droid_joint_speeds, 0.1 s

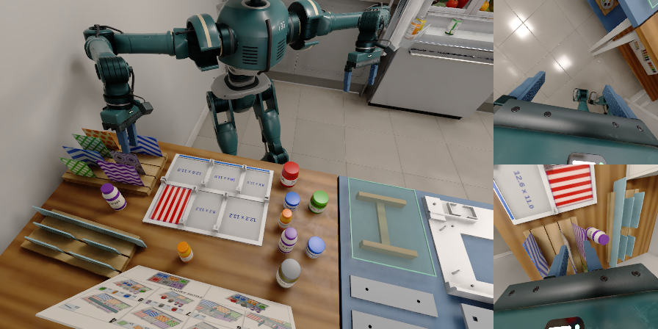R joints 71 105 -58 111 -92 89 -47, 336 -543 182, 24 -17 -96, 78 -56 29, 30. L joints 97 79 -75 135 92 -95 57, 356 292 185, 30 0 -95, 1 -100 0, 110. Torso joints 365. Base. Camera 906 -456 710, -55 29 -78, 42 91 3

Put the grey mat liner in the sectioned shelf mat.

[-0.05, -0.13, 0.21, -0.66, 0.30, 0.69, -0.54, 0.73, 0.00, 0.01, 0.00, 0.00, 0.00, 0.00, 0.00, 0.00, 0.000, 0.000, 0.000, 0.00]
